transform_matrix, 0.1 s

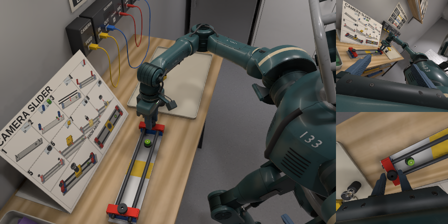R 437 -273 64, 1 -1 -100, 55 83 0, 33. L 308 243 307, 19 -97 -13, -88 -22 42, 110. Base. Camera 482 395 792, -11 -69 -71, -99 15 0
right matrix: -0.834 0.552 0.009 0.437 0.552 0.834 -0.007 -0.273 -0.011 -0.001 -1.000 0.064; gripper: 0.033
left matrix: 0.438 -0.880 0.186 0.308 -0.033 -0.222 -0.974 0.243 0.898 0.420 -0.126 0.307; gripper: 0.110
base: 0.000 0.000 0.000

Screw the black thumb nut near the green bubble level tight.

right matrix: -0.994 0.113 0.003 0.437 0.113 0.994 -0.003 -0.273 -0.003 -0.002 -1.000 0.064
left matrix: 0.438 -0.880 0.186 0.307 -0.033 -0.222 -0.974 0.243 0.899 0.420 -0.126 0.307
